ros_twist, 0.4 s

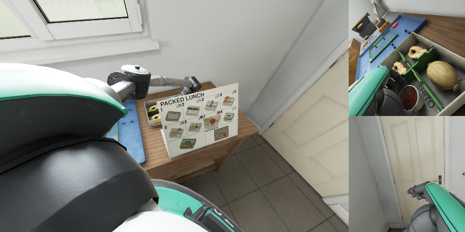R 472 -161 1376, 67 44 -60, 69 -65 30, 96, tips 15 -12 123, 21 106 124, 4 106 125, -13 107 122, -28 104 102. L 470 394 911, -1 0 -100, 76 -64 -1, 32, tips 15 -14 124, 15 -77 125, 6 -45 63, -10 -42 56, -22 -42 51. Base. Head 40 48. Camera 66 51 1455, 50 43 -75, 64 -77 -1

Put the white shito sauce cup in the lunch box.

right_twist: {linear: {x: 0.000, y: 0.000, z: 0.000}, angular: {x: 0.00, y: 0.00, z: 0.00}}
right_gripper: {position: 0.096}
right_thumb: {thumb_x: 0.000, thumb_y: 0.000, thumb_z: 0.000}
right_index: {index_x: 0.000, index_y: 0.000, index_z: 0.000}
right_middle: {middle_x: 0.000, middle_y: 0.000, middle_z: 0.000}
right_ring: {ring_x: 0.000, ring_y: 0.000, ring_z: 0.000}
right_little: {little_x: 0.000, little_y: 0.000, little_z: 0.000}
left_twist: {linear: {x: 0.000, y: 0.000, z: -0.025}, angular: {x: 0.00, y: 0.00, z: 0.00}}
left_gripper: {position: 0.017}
left_thumb: {thumb_x: 0.000, thumb_y: 0.000, thumb_z: 0.000}
left_index: {index_x: 0.000, index_y: 0.000, index_z: 0.000}
left_middle: {middle_x: 0.000, middle_y: 0.000, middle_z: 0.000}
left_ring: {ring_x: 0.000, ring_y: 0.000, ring_z: 0.000}
left_little: {little_x: 0.000, little_y: 0.000, little_z: 0.000}
cmd_vel: {linear: {x: 0.000, y: 0.000}, angular: {z: 0.000}}
head: {pan: 0.00, tilt: 0.00}
